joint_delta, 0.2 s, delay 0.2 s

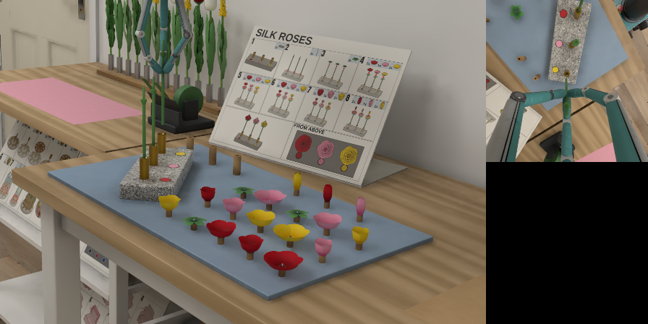R joints 95 15 -84 67 -90 97 119, 601 33 214, 0 0 -100, -41 91 0, 2, tips 0 -8 199, 6 3 199, -6 3 199. Torso joints 349. Base. Camera -320 -1257 515, 64 71 -30, 76 -65 5

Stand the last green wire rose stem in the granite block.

R485520495532494488511499t500506498i492495497m507495497 B500500500
